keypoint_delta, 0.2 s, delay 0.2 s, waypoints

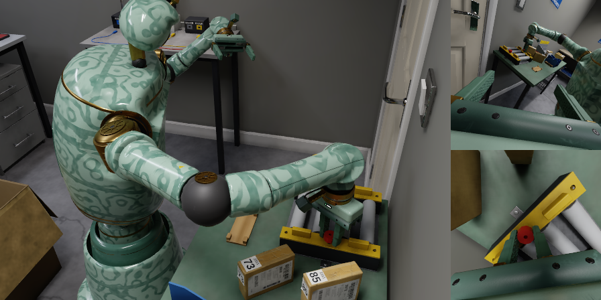R 210 694 656, 0 100 0, -62 0 78, 26. L 16 523 1349, 27 17 -95, -94 -17 -30, 110. Base. Camera 760, -2 56 83, 100 4 0

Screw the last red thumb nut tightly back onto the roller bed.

R500500499506499492494499510 L500500500499500500499499500 B500500500
